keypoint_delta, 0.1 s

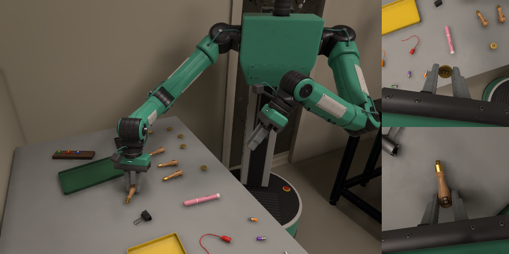R -193 623 726, -4 98 -19, -99 -1 17, 23. L 182 433 702, -55 82 -15, 3 21 98, 24. Camera 642, 0 47 88, 100 0 0

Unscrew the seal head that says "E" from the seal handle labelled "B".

R500503499478499504522499497 L500500500500498490501502510
